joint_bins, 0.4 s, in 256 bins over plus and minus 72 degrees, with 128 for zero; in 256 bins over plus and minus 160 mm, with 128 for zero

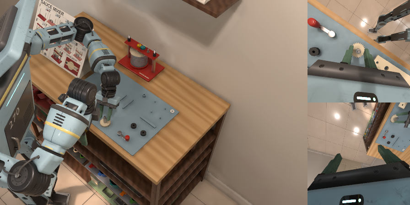R joints 110 25 -69 94 -77 115 -106, 418 -112 398, 0 1 -100, 0 100 1, 110. L joints 78 55 -91 109 94 -62 126, 383 195 61, -9 -41 -91, -98 21 0, 32. Torso joints 515. Base. Camera 707 -811 1450, -6 63 -77, 99 15 5

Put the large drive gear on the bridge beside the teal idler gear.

128 128 128 128 128 128 128 255 125 127 127 126 126 130 127 75 128 128 128 128
